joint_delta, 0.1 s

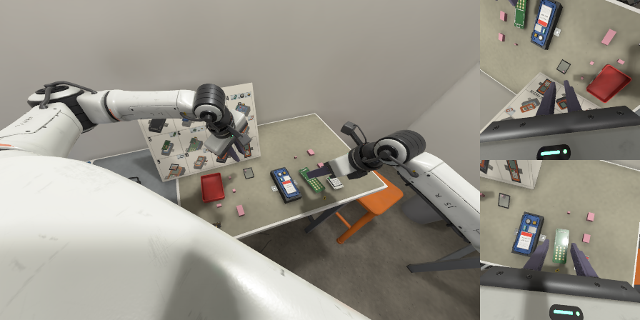R joints 59 29 -65 90 -118 73 2, 551 -57 80, 25 33 -91, 79 -62 0, 56. L joints 67 58 -75 123 -117 80 -35, 454 213 122, 33 -8 -94, -93 16 -33, 22. Torso joints 378. Base. Head 28 52. Camera 136 36 558, 54 29 -79, 48 -88 0

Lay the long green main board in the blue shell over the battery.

R493482493459499474463500 L512556501543492526455500 B500500500
